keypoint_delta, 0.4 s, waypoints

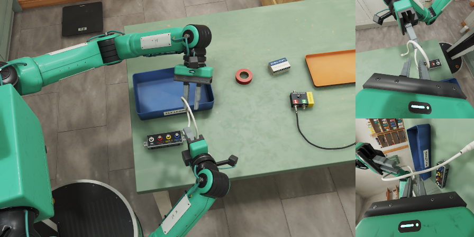R -34 1025 535, -32 30 90, 4 95 -30, 12. L -20 984 613, -11 70 -71, -97 8 23, 22. Camera 1173, -5 87 50, 100 6 0

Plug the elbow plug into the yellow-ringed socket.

R486496501506535492514510499 L482456580496501500505500498
